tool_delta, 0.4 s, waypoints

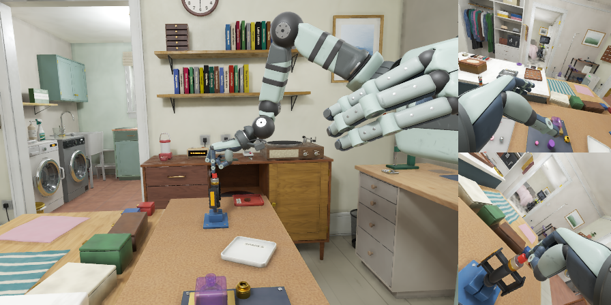R -53 177 840, -38 93 -2, -93 -38 -3, 0, tips 18 37 68, 15 37 104, 5 37 62, -9 33 55. L 132 8 255, -42 48 77, 89 4 46, 81, tips 13 10 103, 18 -89 104, 3 -89 105, -11 -90 102. Base. Camera 338, 0 14 99, 100 2 0

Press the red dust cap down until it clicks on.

R501498492505500500500t500501501i500501500m500500500r500500500 L500500501500500500500 B500500500
